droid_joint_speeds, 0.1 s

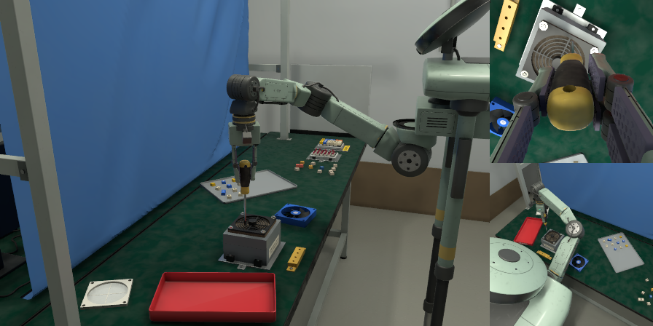R joints 8 117 -84 78 -64 101 -41, 671 323 278, 0 0 -100, 90 43 0, 30. Torso joints 605. Base. Camera 257 1463 712, 32 -89 -31, -94 -33 -2

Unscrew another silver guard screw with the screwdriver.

[-0.04, 0.10, -0.19, -0.16, 0.10, -0.08, 1.80, 0.82, 0.007, 0.000, 0.000, 0.00]
